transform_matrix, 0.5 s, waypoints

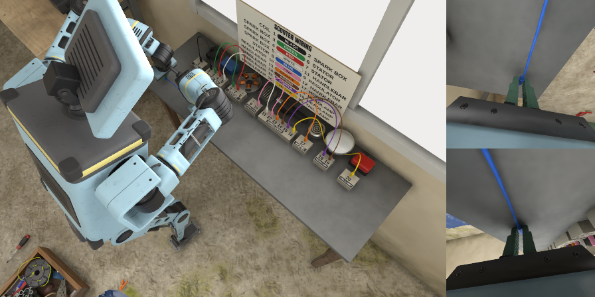R 442 -72 16, 0 -65 -76, 100 0 0, 10. L 442 258 30, 0 33 -94, -100 0 0, 10. Base. Camera 79 -636 1189, 23 35 -91, 70 -71 -10
right matrix: 0.000 1.000 -0.001 0.442 0.764 -0.001 -0.645 -0.072 -0.645 0.000 -0.764 0.016; gripper: 0.010
left matrix: 0.001 -1.000 -0.005 0.442 -0.944 -0.003 0.331 0.258 -0.331 0.004 -0.944 0.030; gripper: 0.010
base: 0.000 0.000 0.000

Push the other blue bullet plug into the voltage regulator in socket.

right matrix: 0.363 0.927 0.095 0.454 0.880 -0.307 -0.361 -0.064 -0.306 0.214 -0.928 0.077; gripper: 0.000
left matrix: 0.332 -0.933 0.139 0.453 -0.942 -0.320 0.100 0.210 -0.048 -0.164 -0.985 0.073; gripper: 0.000
